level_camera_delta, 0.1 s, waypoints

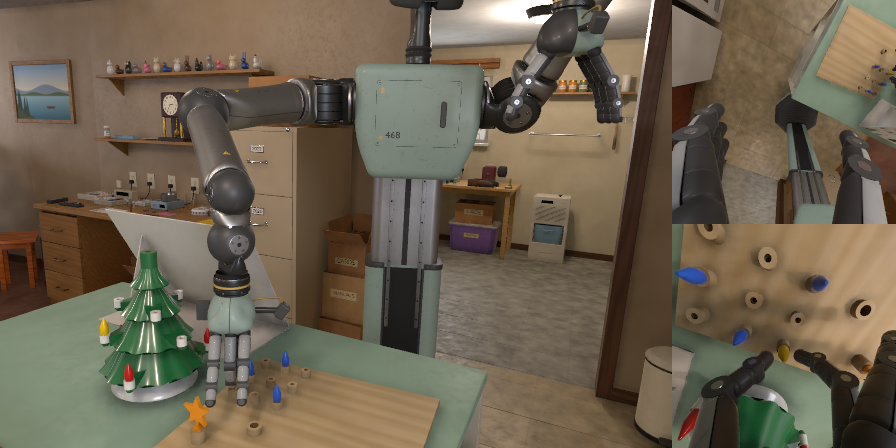R -166 420 739, 0 100 -4, 11 -4 -99, 22, tips 0 -21 145, 23 102 129, 0 19 146, -23 102 129. L 353 -31 763, 0 100 0, -100 0 9, 126, tips 0 76 145, 23 -74 147, 0 -74 147, -23 -74 147. Base. Camera 471, 0 20 98, 100 -2 0

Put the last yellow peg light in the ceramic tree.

R500506500500500500492t500502500i500499502m500496499r500500500 L500500500500500500500 B500500501
